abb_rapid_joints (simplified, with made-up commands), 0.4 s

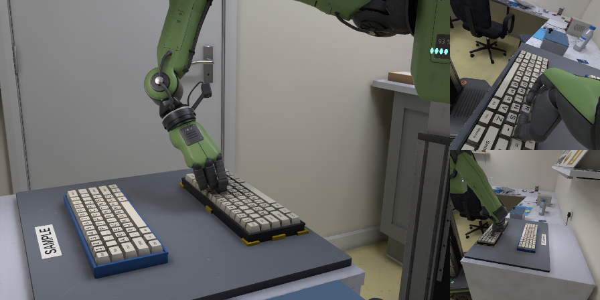R joints -58 128 98 41 74, 367 -316 33, -31 3 -95, 32 94 -7, 13, tips 18 27 106, 18 65 105, 6 43 74, -10 40 66. Torso joints 689. Base. Camera 952 343 364, -65 -71 -28, -74 67 1
MoveAbsJ [-58.3,128.2,98.4,40.8,74.4], v10, fine, tool0;
g_MoveTo 12.8;
Set_thumb [17.5,26.5,106.2];
Set_index [17.9,65.3,105.1];
Set_middle [6.0,43.3,73.7];
Set_ring [-10.3,40.2,65.7];
Set_torso [688.9];
Set_base [0.0,0.0,0.0];

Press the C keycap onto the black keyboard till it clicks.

MoveAbsJ [-59.2,128.3,98.4,39.6,74.3], v20, fine, tool0;
g_MoveTo 15.3;
Set_thumb [17.4,26.1,106.1];
Set_index [15.9,70.2,111.0];
Set_middle [5.9,43.3,73.4];
Set_ring [-10.3,40.1,65.2];
